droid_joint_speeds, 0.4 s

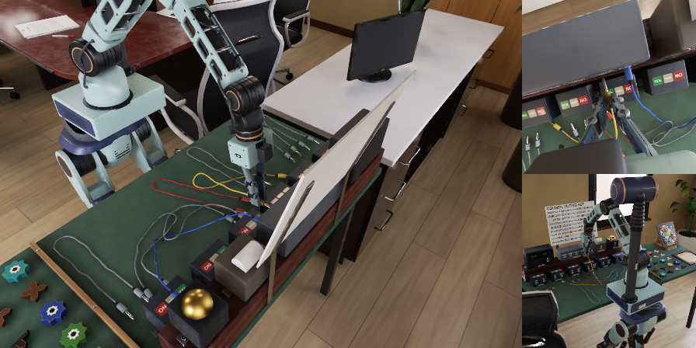R joints -11 39 -15 91 14 42 -8, 621 8 149, 17 0 -99, -2 -100 0, 12. Torso joints 384. Base. Camera 1016 -535 833, -43 60 -67, 79 61 3

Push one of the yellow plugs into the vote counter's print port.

[0.04, 0.16, 0.01, -0.29, 0.00, 0.13, 0.02, 1.00, 0.000, 0.000, 0.000, 0.000]
